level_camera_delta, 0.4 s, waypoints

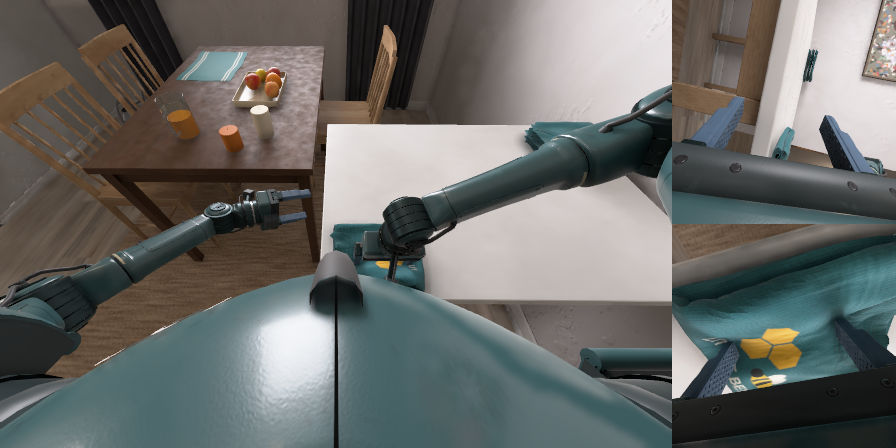R 108 482 245, 1 98 20, -100 1 1, 108. L -89 488 413, 91 20 36, 21 -98 0, 85. Base. Head 0 54. Camera 1284, 0 81 58, 100 0 0

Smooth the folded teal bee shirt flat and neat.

R500501513500500500500 L500500500500500500500 B488500500
